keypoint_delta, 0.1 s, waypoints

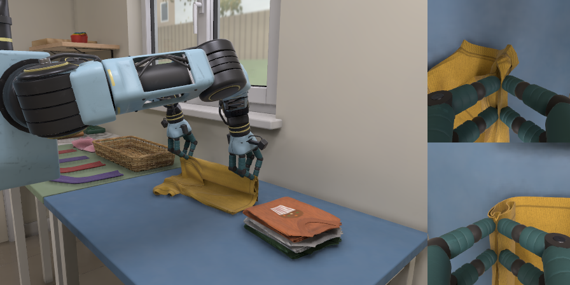R 104 299 972, 21 96 19, -72 28 -64, 0, tips 18 -11 129, 19 6 128, -19 7 128, -19 -9 129. L -101 299 1203, 21 96 19, 72 -28 63, 0, tips 19 10 129, 19 -6 127, -19 -7 128, -19 8 129. Base. Camera 392, 0 21 98, 100 -1 0

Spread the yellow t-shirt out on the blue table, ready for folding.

R486511487506495506513494512t500517492i500477486m500476485r500525485 L487511487508495508509497508t500483492i500523486m500525485r500476485 B500500500
